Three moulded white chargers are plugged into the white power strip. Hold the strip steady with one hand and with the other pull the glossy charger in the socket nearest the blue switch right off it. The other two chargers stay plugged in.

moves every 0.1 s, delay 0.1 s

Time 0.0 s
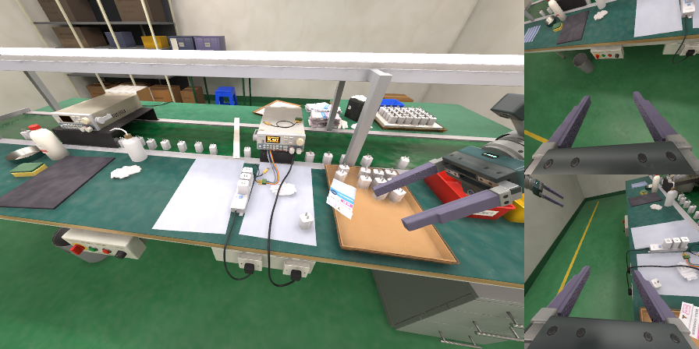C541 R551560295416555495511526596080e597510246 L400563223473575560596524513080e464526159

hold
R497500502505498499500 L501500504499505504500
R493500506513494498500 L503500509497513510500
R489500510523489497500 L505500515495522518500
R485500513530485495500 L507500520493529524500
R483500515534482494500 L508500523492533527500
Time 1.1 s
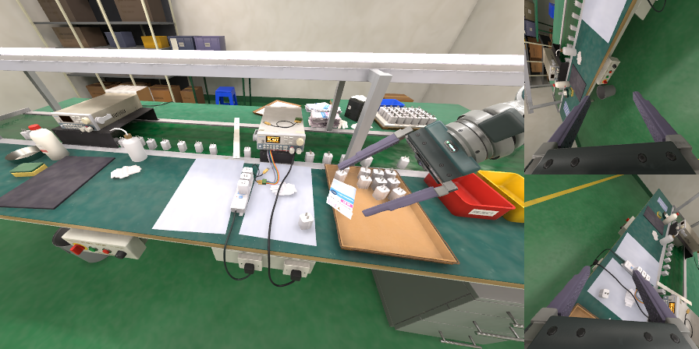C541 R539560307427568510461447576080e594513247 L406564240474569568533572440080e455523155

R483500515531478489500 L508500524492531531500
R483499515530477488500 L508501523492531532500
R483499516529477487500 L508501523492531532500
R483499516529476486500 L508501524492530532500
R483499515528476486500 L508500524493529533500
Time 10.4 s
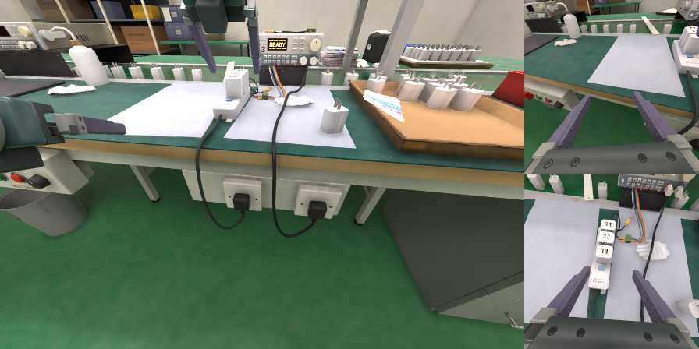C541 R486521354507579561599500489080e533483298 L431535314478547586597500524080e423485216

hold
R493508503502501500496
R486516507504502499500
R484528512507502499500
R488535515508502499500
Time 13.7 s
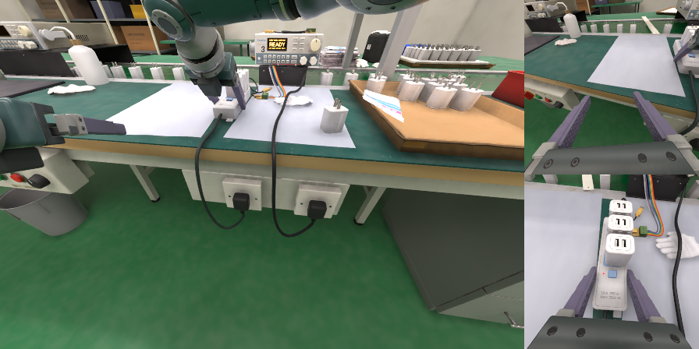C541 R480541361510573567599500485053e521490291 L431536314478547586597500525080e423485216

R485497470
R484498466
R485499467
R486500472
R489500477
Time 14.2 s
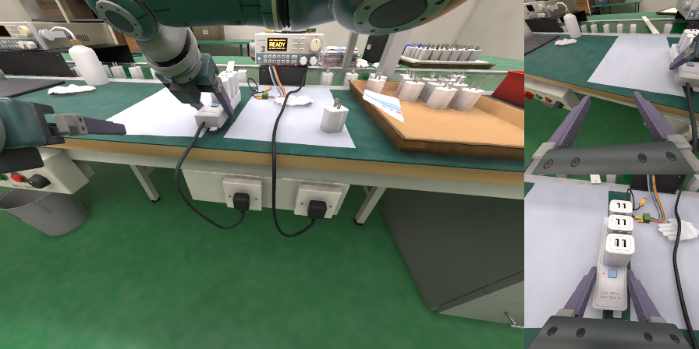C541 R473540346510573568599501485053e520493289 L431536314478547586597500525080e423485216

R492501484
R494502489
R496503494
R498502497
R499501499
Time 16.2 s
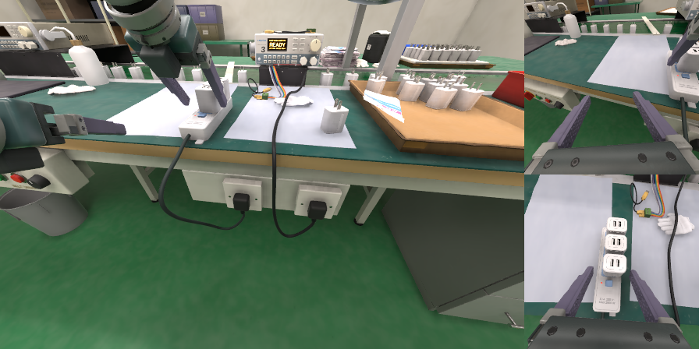C541 R471532342508582557599500485068e519487290 L431535314478547586597500525080e423485216

R501499501499500500500
hold
R500500500
hold
hold
R500500500500500500494 L513497502501503500500
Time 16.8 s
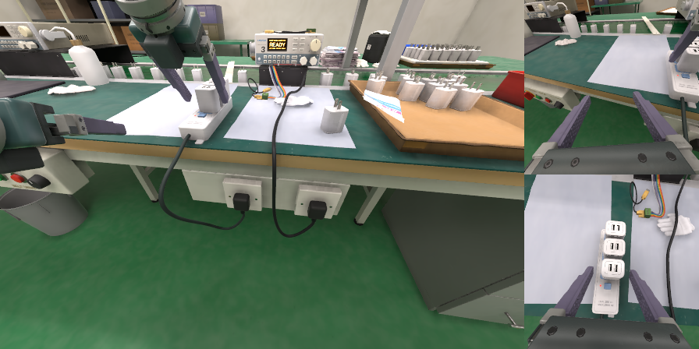C541 R472531343508583555599500485068e519486291 L431536314478547586597500525080e423485216

L528495505502506500500
L543494509504508500500
L550494513505510500500
R501501501 L553496518507513500500
R501501502 L552499523508514500500
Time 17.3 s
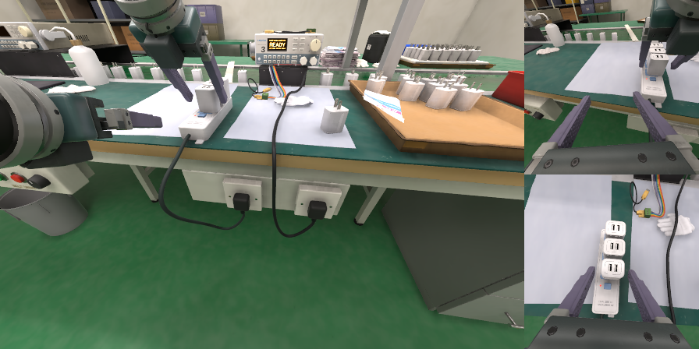C541 R472532343508583555599500485062e519486291 L451533319492540591600499510080e428488221

R501502503 L547506529509515500500
R502502504 L540511533509516500500
R502503504 L527514531507513501500
R501504503 L516515527505509501490
R500504502 L508513521503505500500
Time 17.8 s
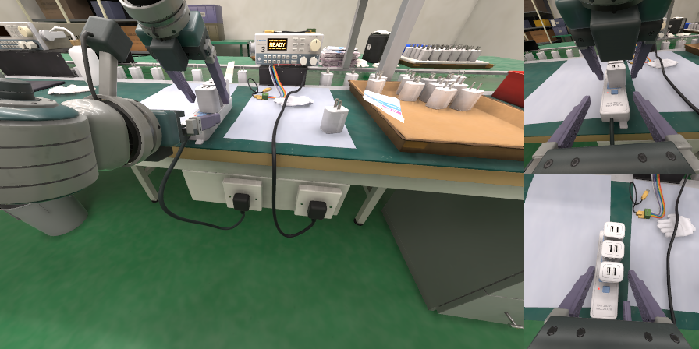C541 R473533345508583555599500485062e519486291 L469537334513528595599500487080e445500228

R500503501 L503512515
R500502500 L500508509
R500502500 L500506505
hold
L500502501
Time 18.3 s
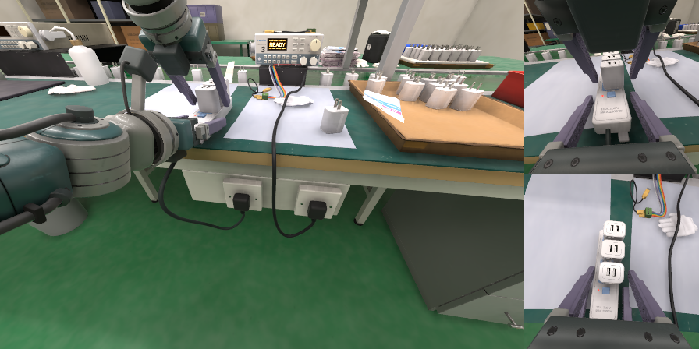C541 R473534345508583555599500485062e519487290 L470541339515527595599500485070e456505230

hold
R500500500500500500465 L499500500499500500470
hold
hold
hold
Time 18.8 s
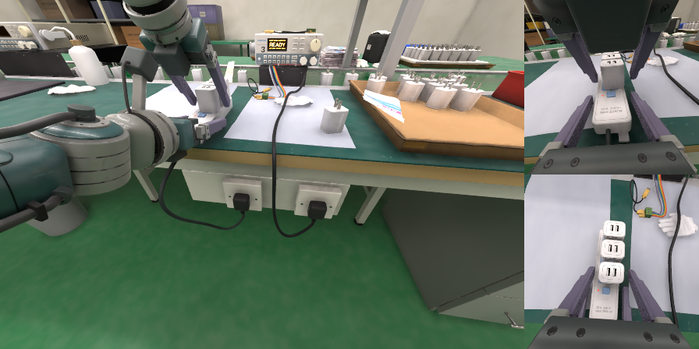C541 R473534345508583555599500485062e519487290 L470541339515528595599500485061e456505230

L500500500
hold
hold
hold
hold
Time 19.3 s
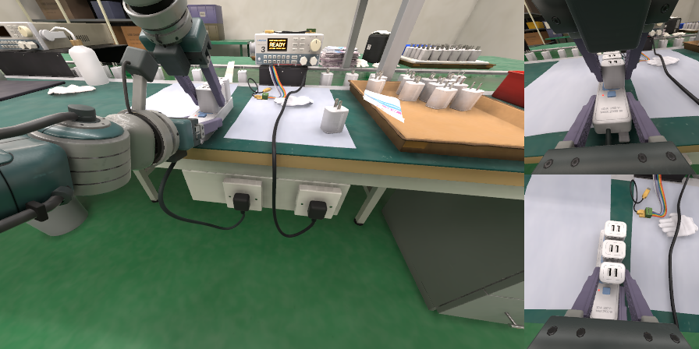C541 R473534345508583555599500485039e519487290 L470541339514528595599500485053e456505230

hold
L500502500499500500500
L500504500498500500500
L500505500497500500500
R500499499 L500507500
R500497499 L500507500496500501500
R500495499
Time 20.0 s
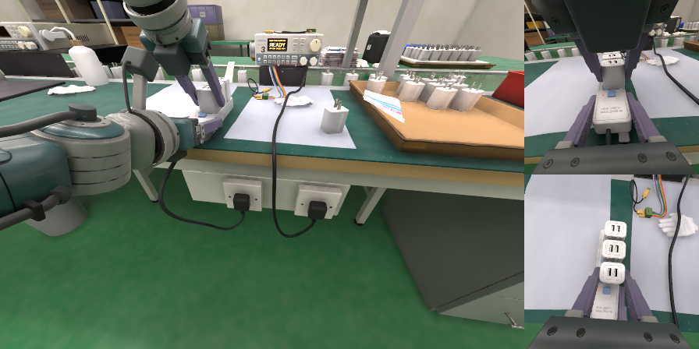C541 R473534345508583555599500485039e519487290 L470541339514528595599500485053e456504230

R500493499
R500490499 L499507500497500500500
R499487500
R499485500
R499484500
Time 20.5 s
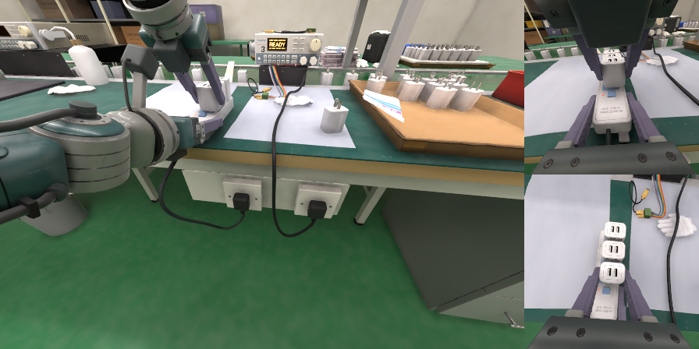C541 R473532345508583555599500485039e519485291 L470541339514529595599500485053e455504231

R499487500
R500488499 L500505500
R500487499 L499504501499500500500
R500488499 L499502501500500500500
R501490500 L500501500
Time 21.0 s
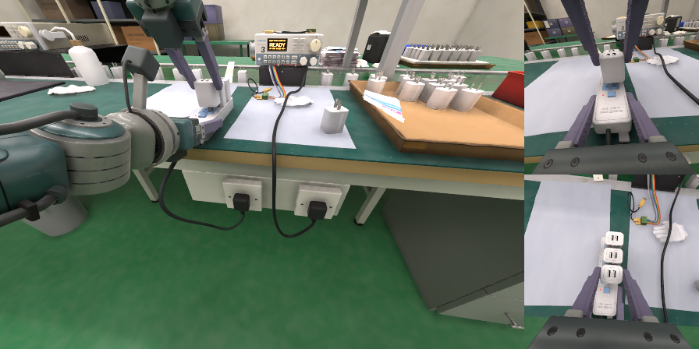C541 R473525345508583555599500485040e519482292 L470541339515528595599500485053e456504231

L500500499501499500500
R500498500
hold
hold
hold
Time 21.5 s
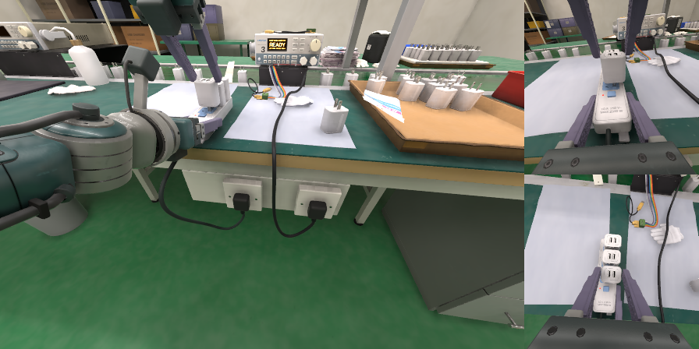C541 R473522345508583555599500485039e519482292 L470541339514528595599500486053e456504231

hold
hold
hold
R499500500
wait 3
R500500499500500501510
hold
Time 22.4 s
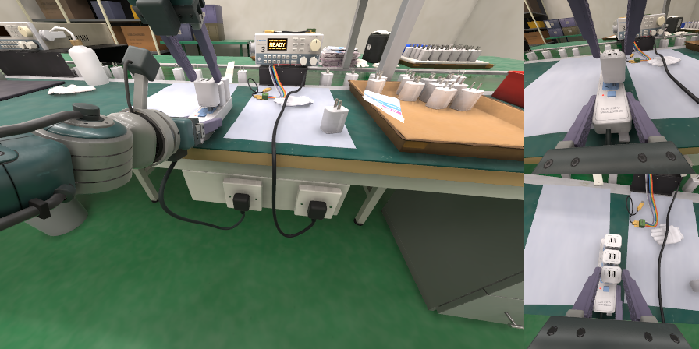C541 R473522345508583555599500485039e519482292 L470541339514528595599500486053e456504231

R500500500500500500500
hold
R500500500
hold
R500504499
R500509500
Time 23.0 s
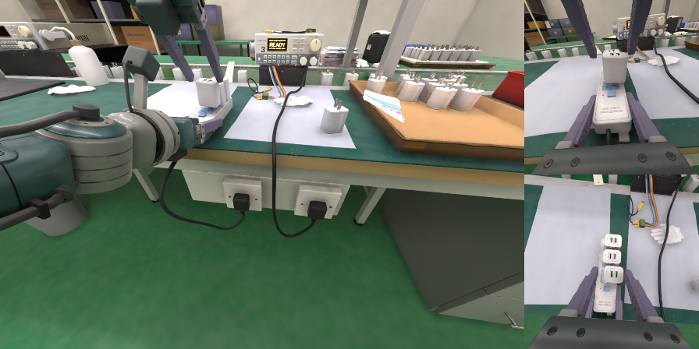C541 R473523345508583555599500485049e519482292 L470541339514528595599500486053e456504231

R500514500
R500517500
R500518500
R500516500
R500512499
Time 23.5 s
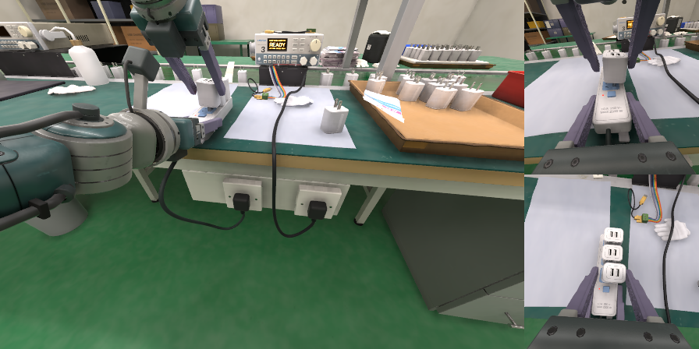C541 R473530345508583555599500485049e519486291 L470541339514528595599500486053e456504231

R500507499
R499503500
hold
R500501500
hold
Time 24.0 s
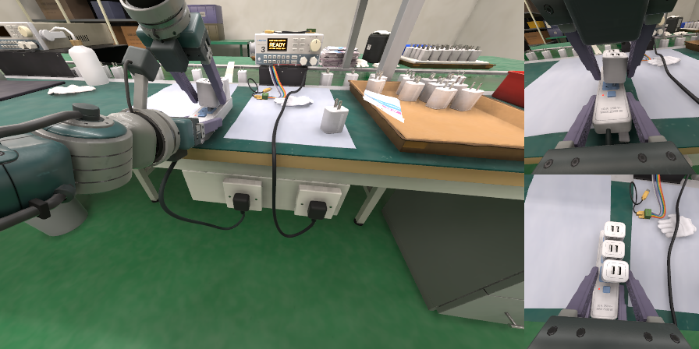C541 R472533345508583555599500485049e519486290 L470541339514528595599500486053e456504231

R500500500500500500478
hold
hold
hold
hold
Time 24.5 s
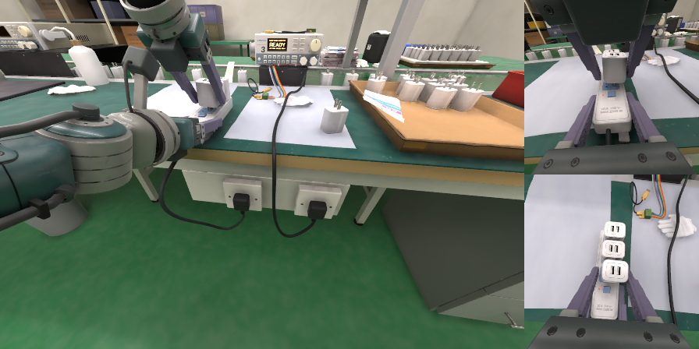C541 R472533345508583555599500485040e519486290 L470541339514528595599500486053e456504231

hold
hold
hold
L501502499499500500500
L501504499
R501499500 L500505498498500500500
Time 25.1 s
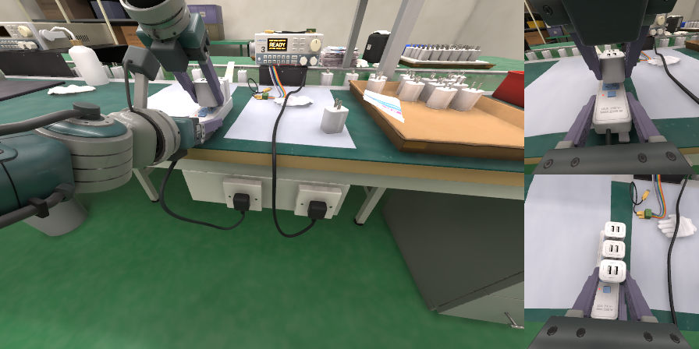C541 R472533345508583555599500485039e519486290 L470541339514529595599500486053e456504231

R501498500
R501497499
R500497499 L500506499
R500497500
R500497499
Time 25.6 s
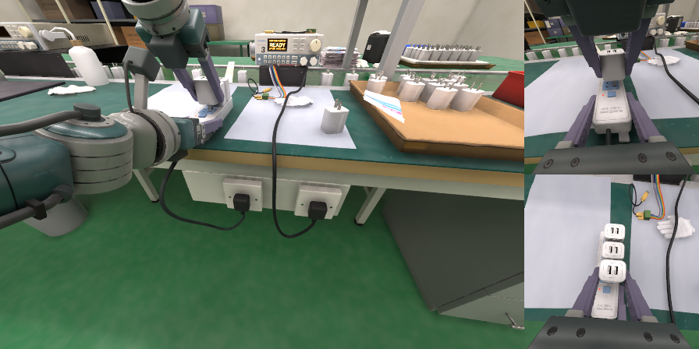C541 R473531345508583555599500485039e519486291 L470541339514529595599500486053e456504231

R500496499
R500495499
R500494499 L500505498
R501493499 L500504498
R501491499 L500503498499500500500
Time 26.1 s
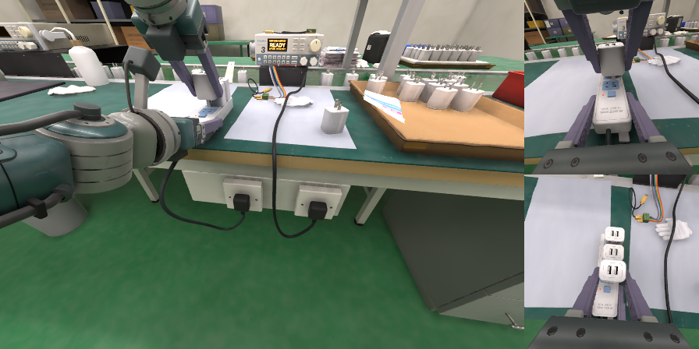C541 R473528345508583555599500485039e519485291 L470541339514529595599500486053e456504231

R500489499 L500502498500500500500
R500488499 L500501499
R500489499 L500500499501500500500
R501492499
R500495500
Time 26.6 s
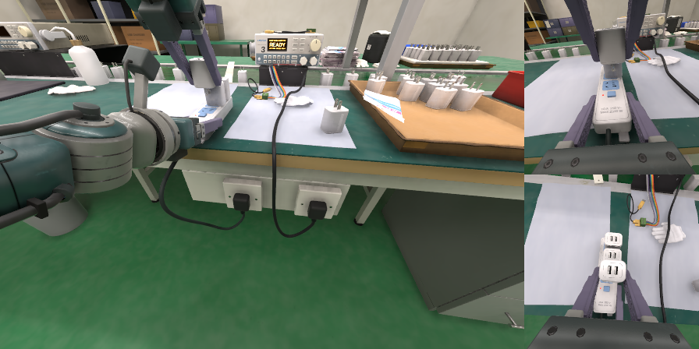C541 R473523345508583555599500485039e519482292 L470541339514529595599500486053e456504231

R500497500
hold
hold
hold
L500500500500500500500
hold
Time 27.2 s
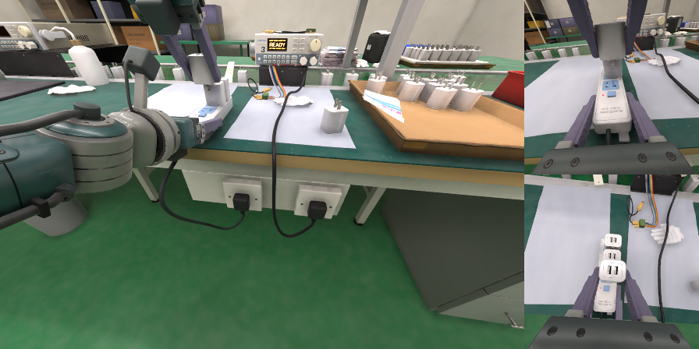C541 R473522345508583555599500485039e519482292 L470541339514529595599500486053e457504231

hold
hold
L500500500
hold
hold
hold
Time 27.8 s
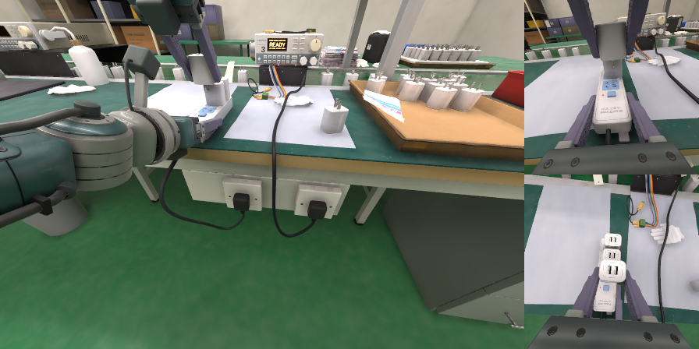C541 R473522345508583555599500485039e519482292 L470541340514529595599500486053e457504231

R505492501497497505500 L500500499500500500523
R510484501494495512500
R517482502491502522500
R520487502487511529500 L501497501501500500500
R522494503483518533500 L501490498502501500500
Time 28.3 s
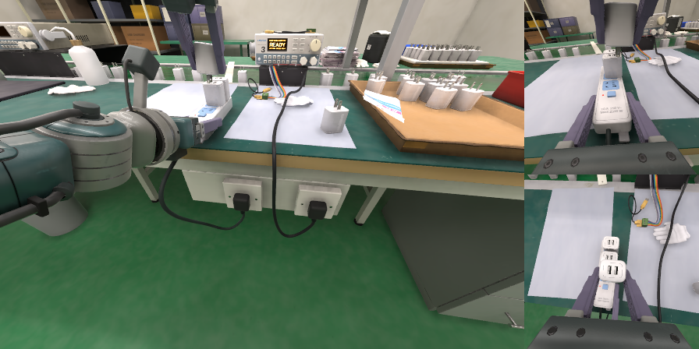C541 R477517345490587548597520484039e534485298 L470541339513529595599500486057e456504231

R522499503481521533500 L501489491e471487497
R521506502479522531500 L495488481e458478494
R520511501476522530500 L490485475499499500500e456473491
R518516501473521528500 L479479476497495500500
R517519501471520526500 L468476480495491500500
